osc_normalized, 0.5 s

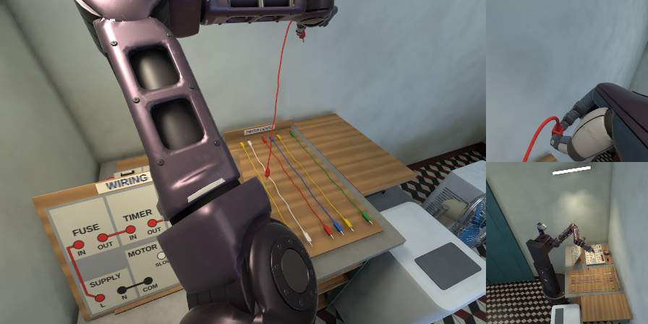R 28 -699 487, 16 -63 -76, -47 -72 51, 2, tips 15 28 104, 15 47 105, 6 38 53, -8 36 46, -19 35 42. Base. Head -80 42. Camera 64 -86 603, 13 -73 -67, -98 -17 0

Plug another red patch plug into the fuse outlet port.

[0.006, 0.029, -0.017, 0.013, -0.001, 0.019, 1.00, 0.000, 0.000, 0.000, 0.000, 0.000, 0.000, 0.000, 0.000, 0.000, 0.000, 0.000, 0.000, 0.000, 0.000, 0.000, 0.000, 0.000, 0.000, 0.000, 0.000]
